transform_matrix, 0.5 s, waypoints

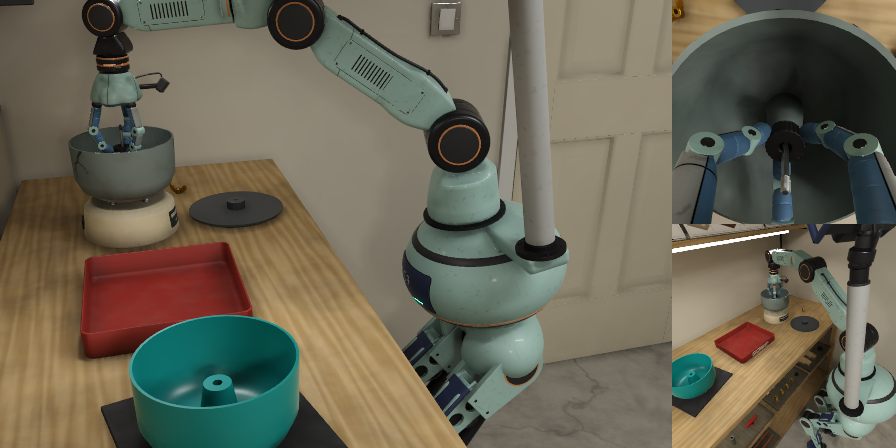R 589 -188 179, 1 0 -100, 35 94 0, 30, tips 0 -22 146, 20 14 146, -20 9 146. Base. Camera 568 1246 585, -26 -89 -38, -96 28 0
matrix: -0.937 0.350 0.007 0.589 0.350 0.937 -0.005 -0.188 -0.008 -0.002 -1.000 0.179; gripper: 0.030; thumb: 0.000 -0.022 0.146; index: 0.020 0.014 0.146; middle: -0.020 0.009 0.146
base: 0.000 0.000 0.000

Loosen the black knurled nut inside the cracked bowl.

matrix: -0.720 -0.694 0.005 0.586 -0.694 0.720 0.002 -0.185 -0.005 -0.002 -1.000 0.180; gripper: 0.015; thumb: 0.000 -0.016 0.144; index: 0.013 0.007 0.143; middle: -0.011 0.006 0.143
